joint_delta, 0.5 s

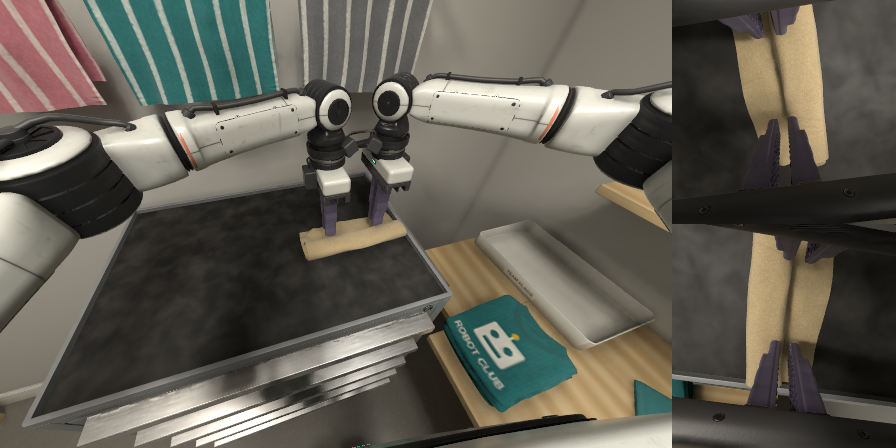R joints 100 31 -99 83 99 -88 -47, 526 -160 1006, 0 0 -100, 99 15 0, 11. L joints 95 -2 -91 61 95 -92 -18, 510 -46 1003, 0 0 -100, -99 -15 0, 11. Torso joints 403. Base. Head -8 45. Camera 151 -11 1374, 70 -10 -71, -14 -99 0

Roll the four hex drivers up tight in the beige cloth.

R500553502612491507559500 L506525486610512518583500 T499 B500500500 E500499
